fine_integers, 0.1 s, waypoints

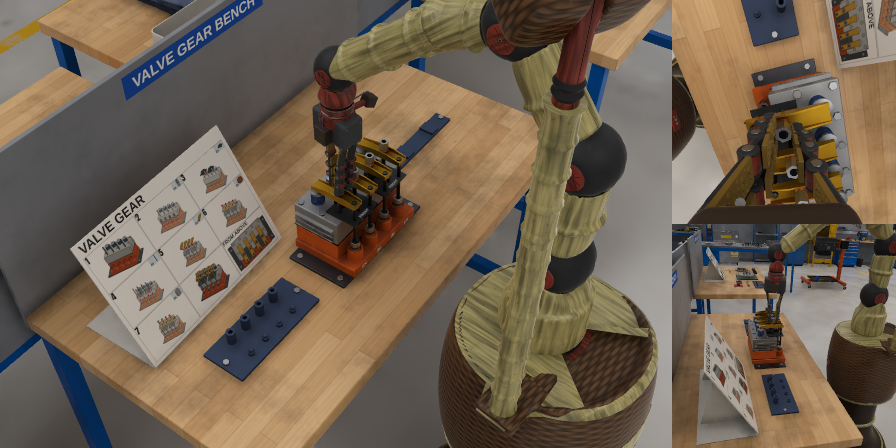R 509 51 234, 1 -1 -100, 100 -4 1, 16. Base. Camera -424 941 1451, 50 -47 -72, -70 -71 -2
50859,5073,23357,22558,21713,49,1599,0,0,0

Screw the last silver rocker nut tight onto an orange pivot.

50805,5089,23307,25727,17870,105,881,81,-103,-1
